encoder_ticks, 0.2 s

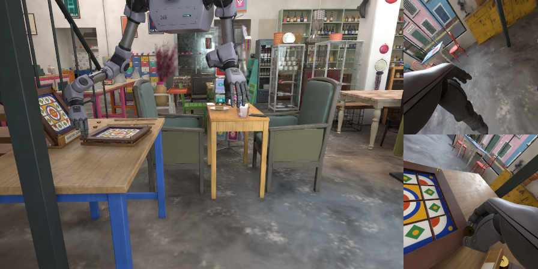R joints -11 29 87 62 -55 -62, 356 -381 835, -1 -1 -100, 68 73 -1, 20, tips 13 27 124, 22 63 125, 5 62 125, -12 43 56, -28 40 51. L joints -33 0 133 -19 -68 32, 280 319 1005, 0 0 -100, -86 -50 0, 96, tips 15 12 123, 26 -105 124, 5 -106 125, -16 -106 122, -40 -102 103. Torso joints 640. Base. Camera 1310 544 1162, -91 -31 -27, -32 95 -1
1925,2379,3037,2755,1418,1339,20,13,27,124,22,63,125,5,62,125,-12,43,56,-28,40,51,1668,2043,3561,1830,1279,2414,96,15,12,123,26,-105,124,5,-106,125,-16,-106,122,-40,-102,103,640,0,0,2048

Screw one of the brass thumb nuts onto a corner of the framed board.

1851,2314,3102,2505,1584,1730,5,16,42,120,21,58,124,5,55,123,-12,43,56,-27,40,51,1668,2046,3561,1830,1279,2416,96,15,12,123,26,-105,124,5,-106,125,-16,-106,122,-40,-102,103,640,0,0,2048
